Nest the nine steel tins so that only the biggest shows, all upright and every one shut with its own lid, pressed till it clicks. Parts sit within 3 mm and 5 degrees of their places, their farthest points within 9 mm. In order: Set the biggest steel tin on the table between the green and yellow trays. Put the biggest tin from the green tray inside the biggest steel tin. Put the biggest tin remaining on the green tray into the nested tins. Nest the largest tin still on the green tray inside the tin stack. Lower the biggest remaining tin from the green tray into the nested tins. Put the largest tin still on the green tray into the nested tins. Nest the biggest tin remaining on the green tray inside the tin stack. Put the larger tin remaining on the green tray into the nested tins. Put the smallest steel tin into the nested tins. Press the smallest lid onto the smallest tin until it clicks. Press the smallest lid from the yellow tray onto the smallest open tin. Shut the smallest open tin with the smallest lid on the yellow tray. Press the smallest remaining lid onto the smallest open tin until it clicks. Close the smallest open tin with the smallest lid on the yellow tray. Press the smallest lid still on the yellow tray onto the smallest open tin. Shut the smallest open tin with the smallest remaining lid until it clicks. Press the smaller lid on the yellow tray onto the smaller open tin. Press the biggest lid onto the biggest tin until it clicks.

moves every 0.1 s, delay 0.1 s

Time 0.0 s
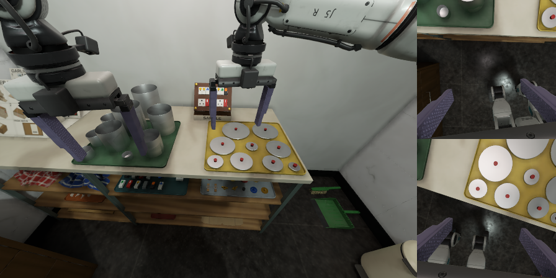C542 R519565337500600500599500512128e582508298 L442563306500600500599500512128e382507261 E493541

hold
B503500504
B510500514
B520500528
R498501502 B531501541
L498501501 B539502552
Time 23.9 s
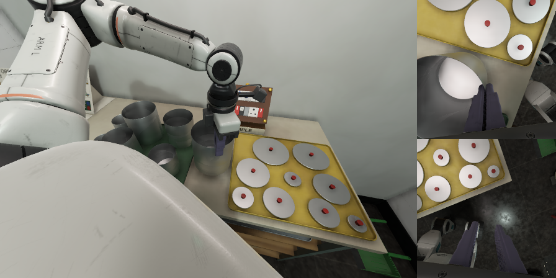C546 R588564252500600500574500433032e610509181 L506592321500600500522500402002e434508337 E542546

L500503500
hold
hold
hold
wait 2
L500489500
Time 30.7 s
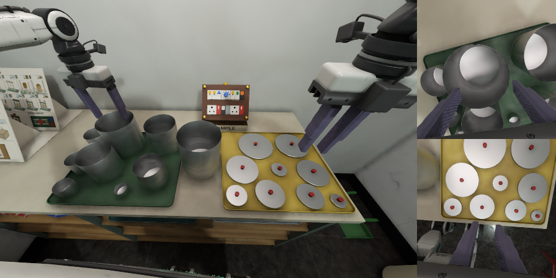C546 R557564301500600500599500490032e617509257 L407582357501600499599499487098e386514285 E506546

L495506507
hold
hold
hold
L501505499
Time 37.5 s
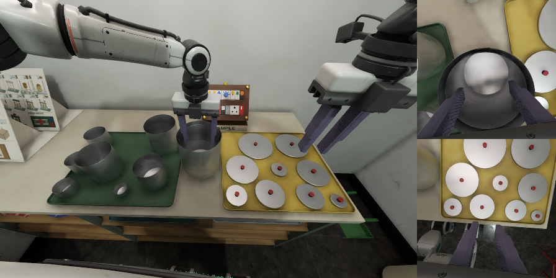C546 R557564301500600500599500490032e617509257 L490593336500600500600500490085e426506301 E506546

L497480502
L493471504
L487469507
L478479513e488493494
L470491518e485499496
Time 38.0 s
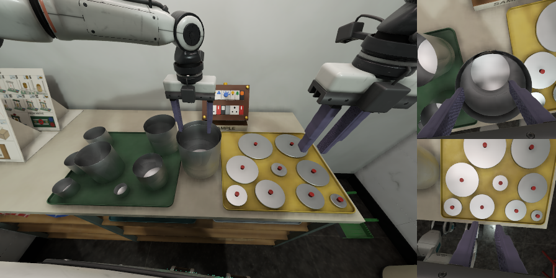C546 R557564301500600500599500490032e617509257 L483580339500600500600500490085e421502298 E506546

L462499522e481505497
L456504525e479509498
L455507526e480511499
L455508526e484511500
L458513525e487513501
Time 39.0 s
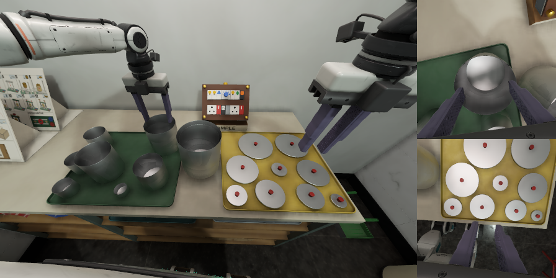C546 R557564301500600500599500490032e617509257 L448590360500600500600500490085e407513298 E506546

L500500500
hold
L500501500
L501505500
L501509499
L501513499
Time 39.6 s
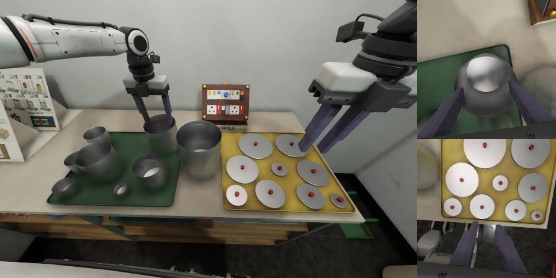C546 R557564301500600500599500490032e617509257 L448591360500600500600500490085e407513298 E506546

L500514500500500500518
L500510501
L500505500
L500502500
hold
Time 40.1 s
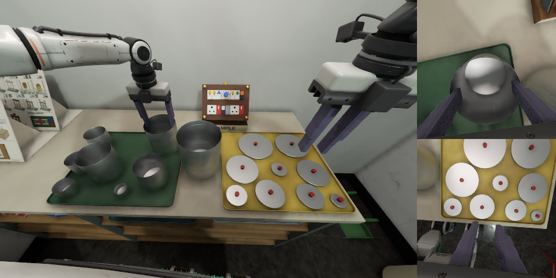C546 R557564301500600500599500490032e617509257 L448596360500600500600500490101e407515299 E506546

hold
hold
hold
L500490500
L500479500e503487497
L500464500
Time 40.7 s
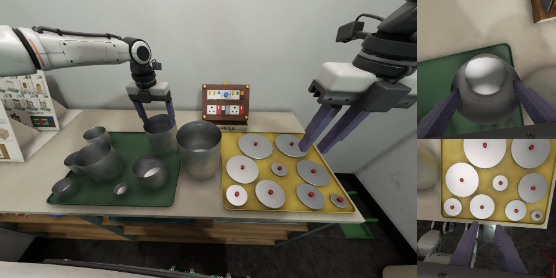C546 R557564301500600500599500490032e617509257 L448595360500600500600500490101e407515299 E506546

L500453500
L500448500
L501447499
L504449498e512480495
L508452496e515479495
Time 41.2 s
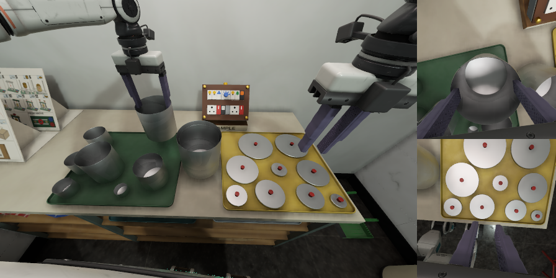C546 R557564301500600500599500490032e617509257 L448568360500600500600500490101e411503295 E506546

L518460490
L529469484
L537481479
L542492475e513488496
L544499474e514489497
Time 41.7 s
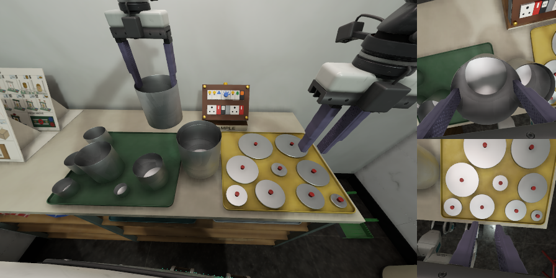C546 R557564301500600500599500490032e617509257 L462551352500600500600500490101e418495293 E506546

L545501474e516491499
L544502474e518493500
L541502475e519494499
L532501481e516495499
L521500488
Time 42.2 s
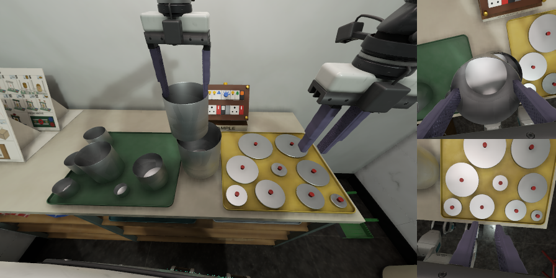C546 R557564301500600500599500490032e617509257 L486552338500600500600500490101e427491292 E506546

L510500494
hold
hold
hold
L499509501
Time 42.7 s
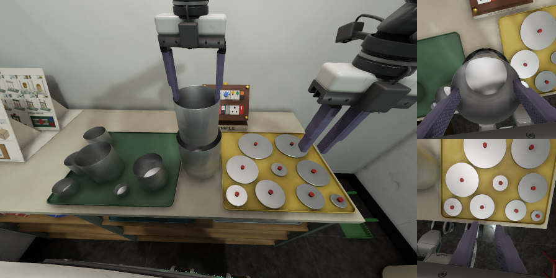C546 R557564301500600500599500490032e617509257 L490552335500600500600500490101e429491292 E506546

L499521501
L499534501
L500543500e496512508
L500547500e497513508
L500548500e498516509
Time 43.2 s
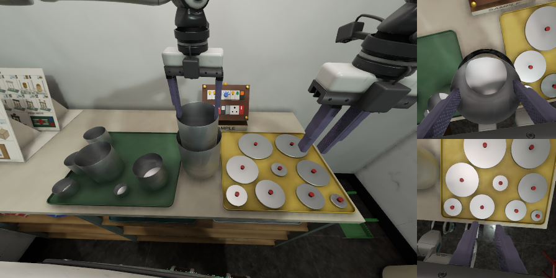C546 R557564301500600500599500490032e617509257 L490569336500600500600500490101e426495295 E506546

L500548500e499518510
L500545500e501517510
L500537500e502514508
L500527499
L500516500
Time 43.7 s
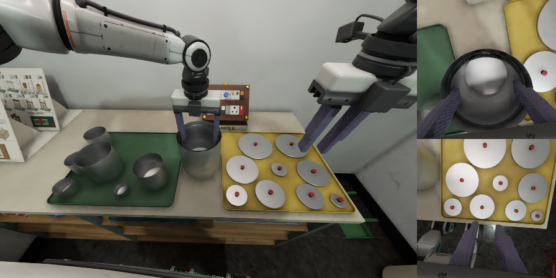C546 R557564301500600500599500490032e617509257 L489594336500600500600500490101e426505301 E506546

L500508500500500500490
L500504500500500500490
L500504500500500500490
hold
L500501500500500500480
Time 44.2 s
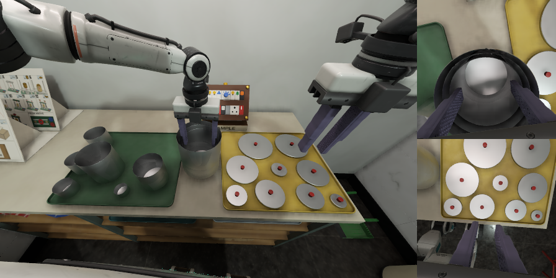C546 R557564301500600500599500490032e617509257 L490597336500600500600500490091e426507301 E506546

hold
hold
hold
hold
L499490500
L496480499
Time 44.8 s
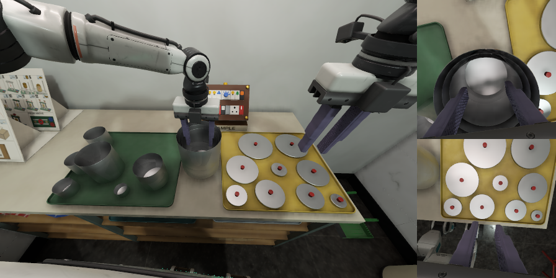C546 R557564301500600500599500490032e617509257 L489595336500600500600500490071e426506301 E506546

L490469499
L484464498e487483489
L478471497
L471483496
L461495496
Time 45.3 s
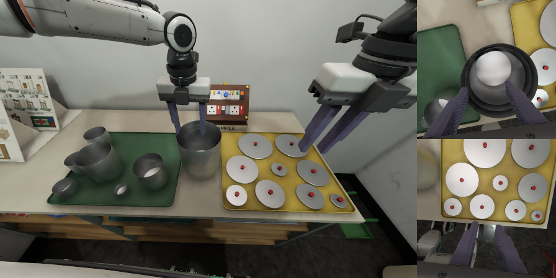C546 R557564301500600500599500490032e617509257 L479580335501600500600499490071e416500295 E506546

L452502495e462501485
L448504494e460503482
L449505494e461506481
L449506494
L449507494e462518480
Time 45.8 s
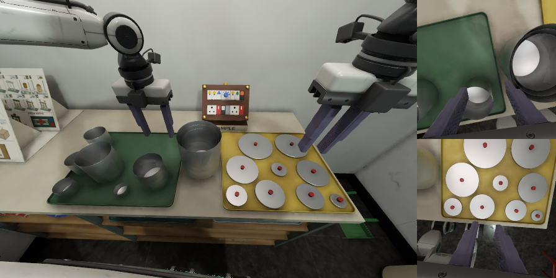C546 R557564301500600500599500490032e617509257 L455582332501600500600499490071e398502288 E506546

L449508494e463523479
L449509494
L449508494
L449507494e472525475
L449508495
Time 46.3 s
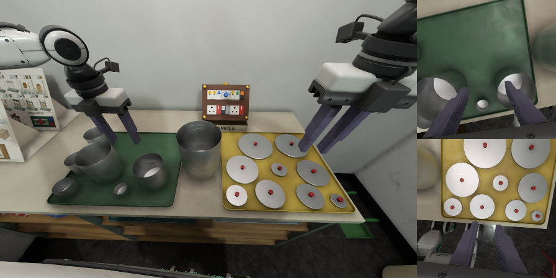C546 R557564301500600500599500490032e617509257 L423587329501600500599499490071e374516271 E506546

L449509495
L451509494
L456510495
L468511496
L481512498
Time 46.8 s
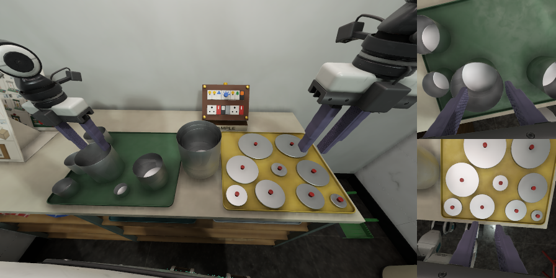C546 R557564301500600500599500490032e617509257 L400592326501600500600499490071e366525260 E506546

L492507499
L498502500500500501500
hold
hold
L499505500
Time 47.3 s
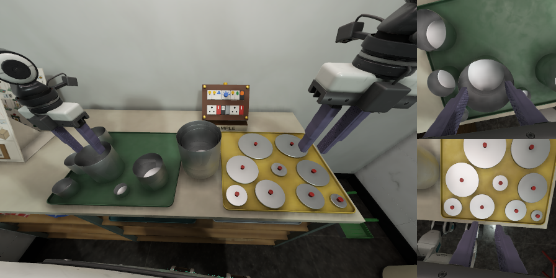C546 R557564301500600500599500490032e617509257 L397594326500600500600500490071e364527258 E506546

L499510501
L499514501
L500514500500500500517
L500510500
L500505500
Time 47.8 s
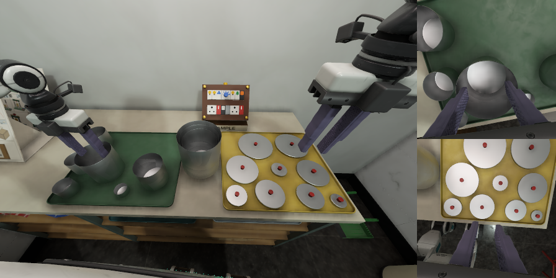C546 R557564301500600500599500490032e617509257 L397600326500600500599500490071e364529258 E506546

hold
hold
L500500500
hold
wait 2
L500490500
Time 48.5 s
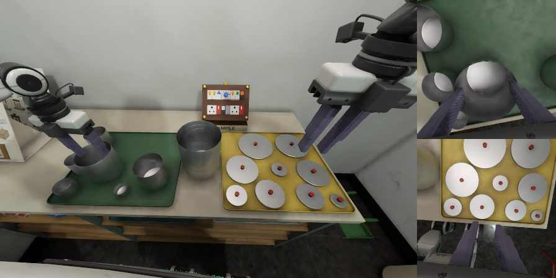C546 R557564301500600500599500490032e617509257 L397601326500600500600500490086e364529258 E506546

L500478500
L500463500
L501453500
L502449500
L505451500
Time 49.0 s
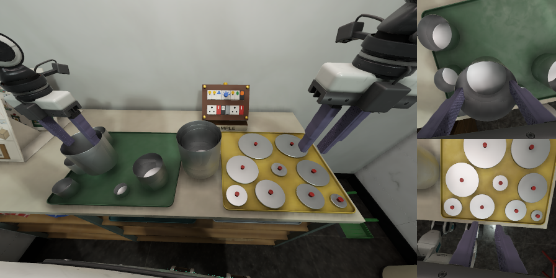C546 R557564301500600500599500490032e617509257 L397583326500600500599500490086e365526258 E506546

L513461502
L524473503
L538482504e514478517
L548486505
L552486506
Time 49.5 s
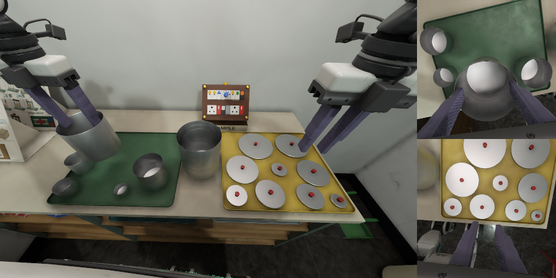C546 R557564301500600500599500490032e617509257 L410566327500600500600500490086e370517265 E506546

L553487506
L552488506
L552488506e530479523
L553487506e533478522
L553487506e535481522
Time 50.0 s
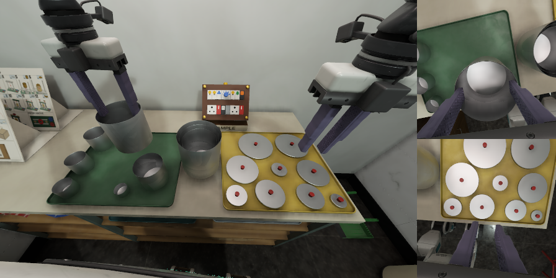C546 R557564301500600500599500490032e617509257 L439559330500600500600500490086e384506278 E506546

L553491506e537485521
L553495506e539488520
L553498506e541491519
L553499506e542494518
L552500506e543496516
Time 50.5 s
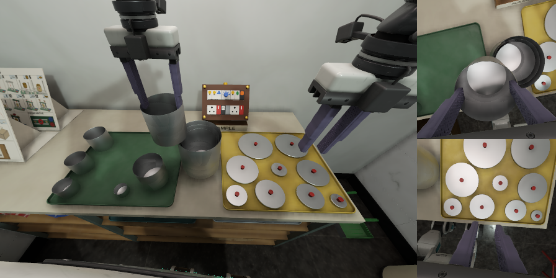C546 R557564301500600500599500490032e617509257 L472556334500600500600500490086e411497292 E506546

L549501506e542497513
L538501504
L525500502
L511499502
L503499501
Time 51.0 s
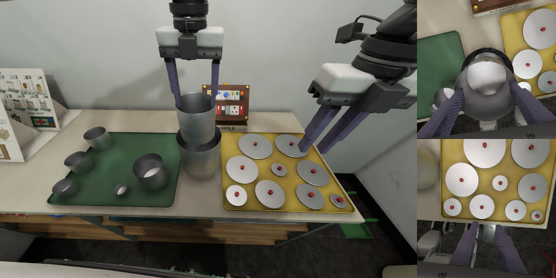C546 R557564301500600500599500490032e617509257 L489557336500600500599500490086e426497296 E506546

hold
hold
L499509500
L499521500
L499533500
L499542500e495514506
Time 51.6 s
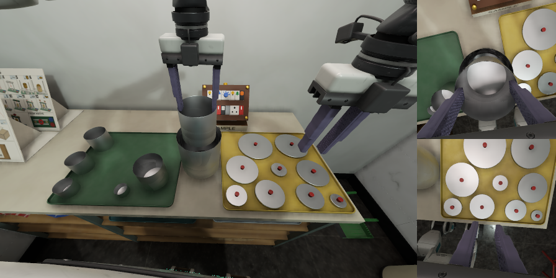C546 R557564301500600500599500490032e617509257 L490563336500600500599500490086e425500298 E506546

L499547500e497515507
L500547500e498517508
L500547500e499519509
L500545500e500519508
L500537500e501515506
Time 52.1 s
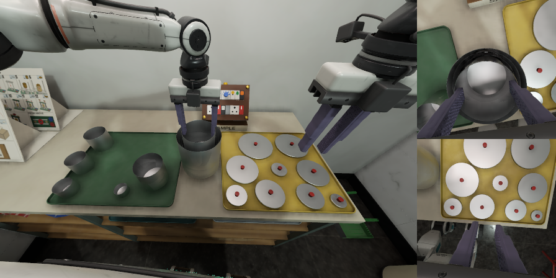C546 R557564301500600500599500490032e617509257 L489589336500600500600500490086e424510302 E506546

L500527500
L500516500
L500508499500500500490
L500504499500500500490
L500504500500501500490
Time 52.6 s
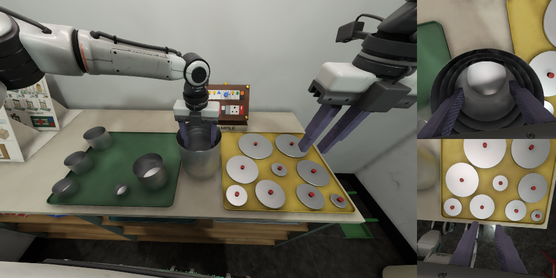C546 R557564301500600500599500490032e617509257 L489600336500600500600500490086e424513304 E506546

hold
L500501500500500500480
hold
hold
L500500500
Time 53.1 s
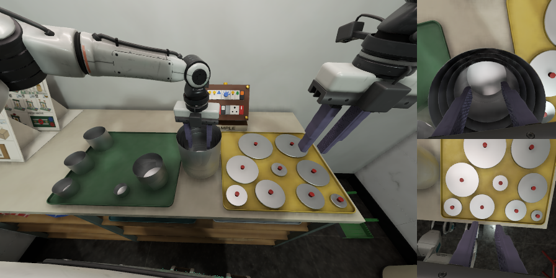C546 R557564301500600500599500490032e617509257 L489601336500600500599500490056e424514304 E506546

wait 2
L499491500
L497480499
L492467496
L487460494e485480489
L483463493e483480487
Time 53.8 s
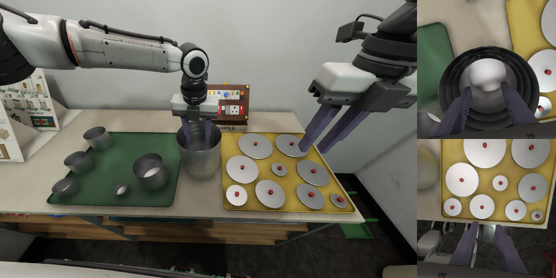C546 R557564301500600500599500490032e617509257 L488592335500600500599500489056e422510302 E506546

L479471491
L471484487
L463495483
L457502481
L455507481e458504478
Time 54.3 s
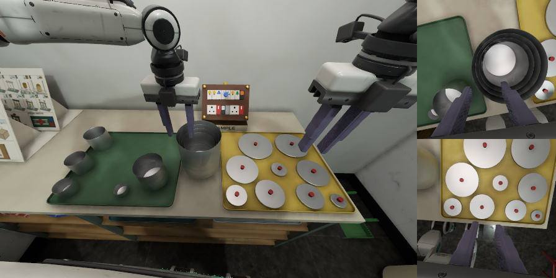C546 R557564301500600500599500490032e617509257 L473579329500600501599500489056e407504294 E506546

L458516482
L463524483
L467531485
L471533487
L480527491
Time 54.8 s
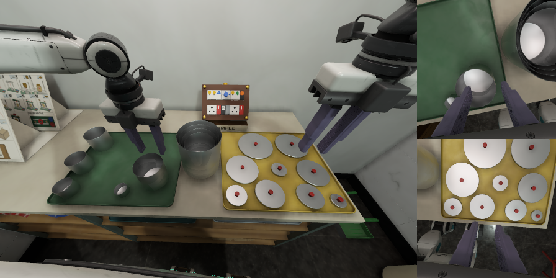C546 R557564301500600500599500490032e617509257 L450592319500600500599500489056e384513282 E506546

L490519495
L496510498
hold
L500500500
hold
L500501500
L500505501e501499501
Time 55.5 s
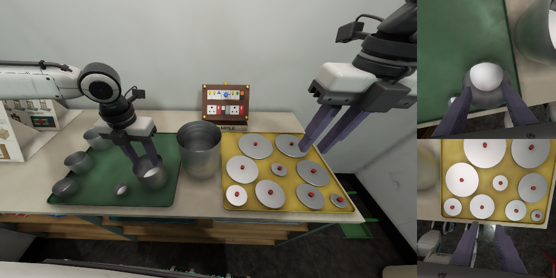C546 R557564301500600500599500490032e617509257 L446599317500600500599500490056e381516281 E506546

L500509502e502500502
L500513502e503503504
L500514501500500500518e502505504
L500510500e500503502
L500505500
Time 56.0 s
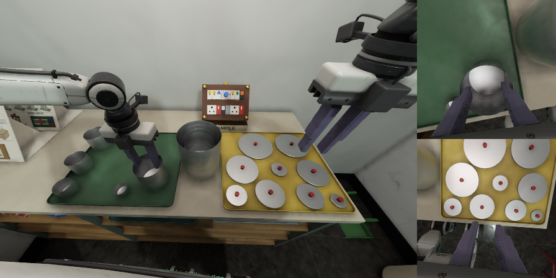C546 R557564301500600500599500490032e617509257 L446604317500600500599500489056e382517282 E506546

L500502500
hold
hold
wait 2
L500491500
L500480500
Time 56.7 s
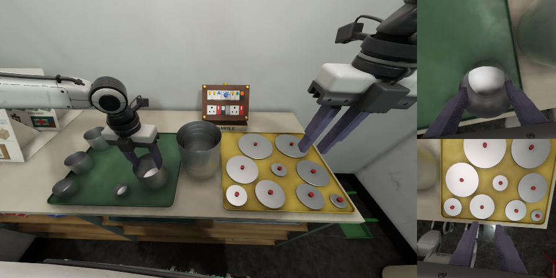C546 R557564301500600500599500490032e617509257 L446606317500600500599500490072e382518283 E506546

L500467500
L501457500
L502451501e502481492
L505450502e506479495
L513452505e512479501
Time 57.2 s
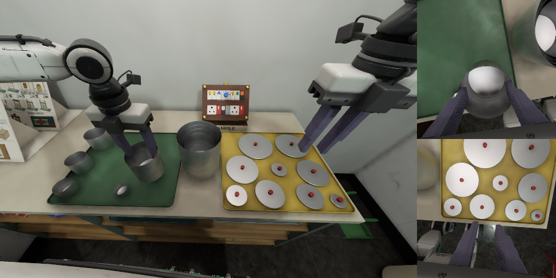C546 R557564301500600500599500490032e617509257 L446583318500600500599500490072e383509279 E506546

L520456508e520478507
L524460511e525479510
L527464512e527481511
L531476513e530485514
L535488515e533489517
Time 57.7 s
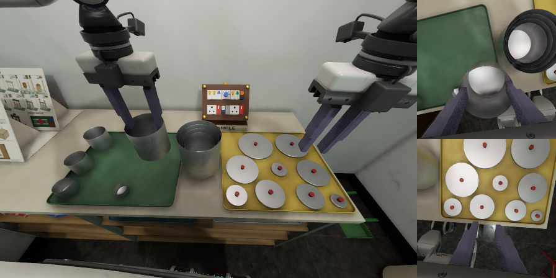C546 R557564301500600500599500490032e617509257 L457562322500600500599500489072e393499283 E506546

L541497518e538493519
L545502520e542496520
L545503520e543499518
L541502518e541501515
L532502513
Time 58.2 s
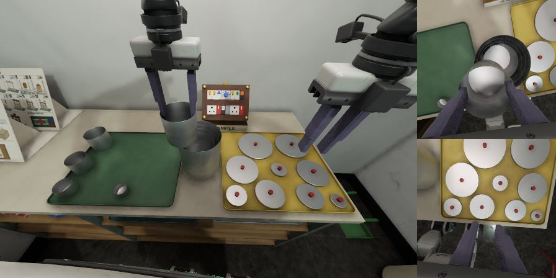C546 R557564301500600500599500490032e617509257 L479560331499600499599501490072e415496293 E506546

L521501509
L509501505
L502500502
hold
hold
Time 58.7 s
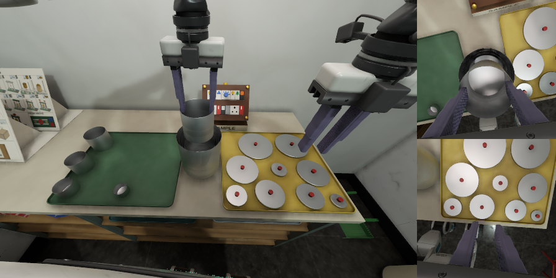C546 R557564301500600500599500490032e617509257 L490561336500600500599500489072e426497296 E506546

L500509500
L500520500
L500533501
L499541501e496514507
L500546500e497515507
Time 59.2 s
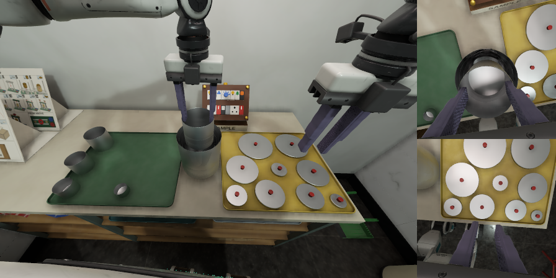C546 R557564301500600500599500490032e617509257 L490572336500600500599500489072e425501298 E506546

L500547499e498517508
L500547500e499519508
L500544500e500518507
L500536499e501515506
L500526500e501511504
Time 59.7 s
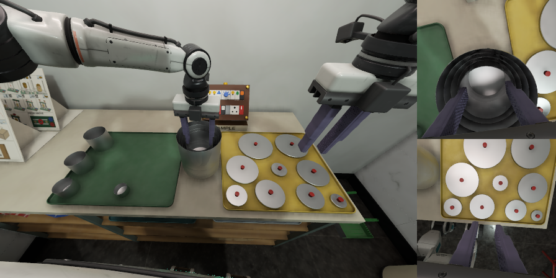C546 R557564301500600500599500490032e617509257 L489599336500600500599500490072e425512303 E506546

L500516500
L500508500500500500490
L500504500500500499490
L500503500500500500490
hold
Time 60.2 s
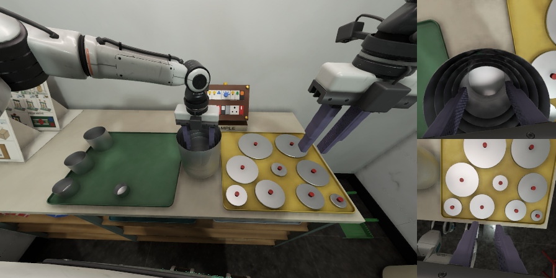C546 R557564301500600500599500490032e617509258 L490604336500600500599500490066e426514304 E506546

L500503500500500499490
L500500500500500499480
hold
hold
hold
L498491500
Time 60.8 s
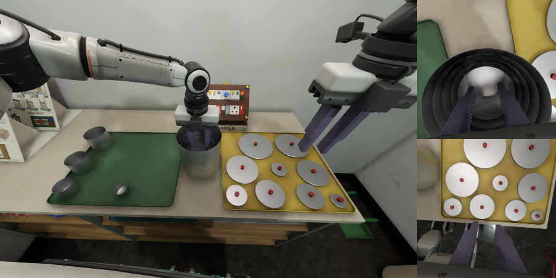C546 R557564301500600500599500490032e617509257 L490604336500600500599500490042e425515304 E506546

L496480501
L491468502
L486460503e488481490
L481460504e486481489
L478465504
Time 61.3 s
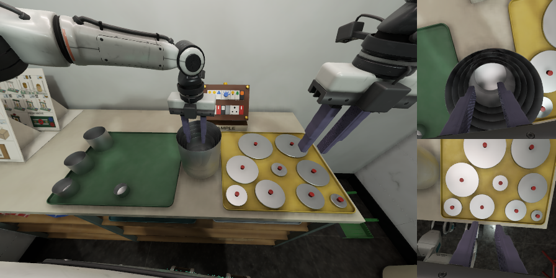C546 R557564301500600500599500490032e617509257 L486591337500600500599500489042e421509301 E506546

L472477506
L465490508
L458499509
L453504510e471504489
L451507510e471506488
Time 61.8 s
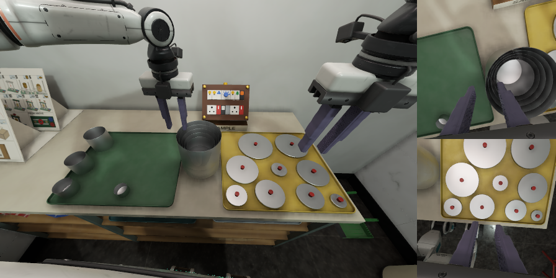C546 R557564301500600500599500490032e617509257 L466581341501600500599499489042e405507295 E506546

L451508511e472508488
L451510510e474510488
L451511510e477510488
L451511511
L451510511
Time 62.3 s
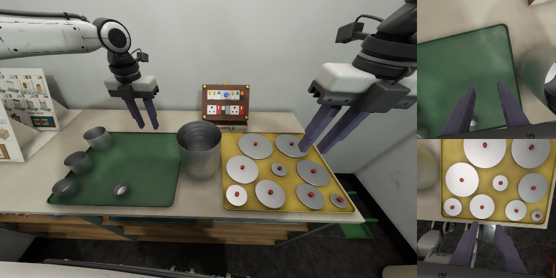C546 R557564301500600500599500490032e617509257 L439586347501600500599499489042e390512288 E506546

L451510510
L451510510e486509491
L451510511e489507492
L451510511e491508494
L451511510e493508496
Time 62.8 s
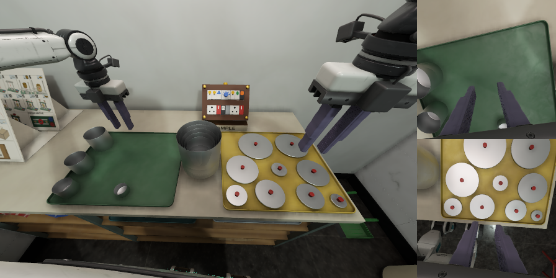C546 R557564301500600500599500490032e617509257 L414591352501600500599499489042e384517284 E506546

L451511510
L451510511
L452510511
L454511510
L458512509
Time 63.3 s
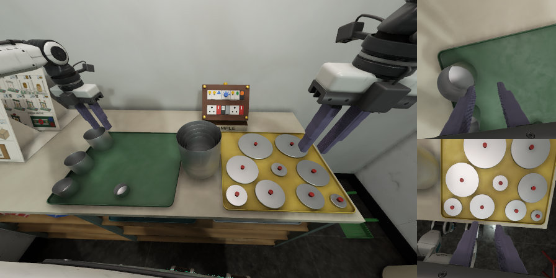C546 R557564301500600500599500490032e617509257 L384598359501600499599499490042e382525285 E506546

L469512507
L482512505
L493507503
L498502501
hold
